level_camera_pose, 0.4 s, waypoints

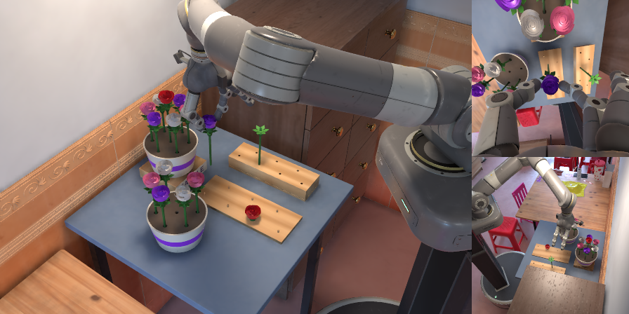R -66 774 1056, 3 100 3, 72 -4 69, 33, tips 0 -30 176, 30 113 166, 0 26 178, -30 113 166. Base. Camera 1827, 0 65 76, 100 0 0
R483694514503600503572496569033t500500500i500500500m500500500r500500500 B500500500

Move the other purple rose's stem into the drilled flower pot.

R471693494502600504552496585031t500502500i500505496m500499500r500505496
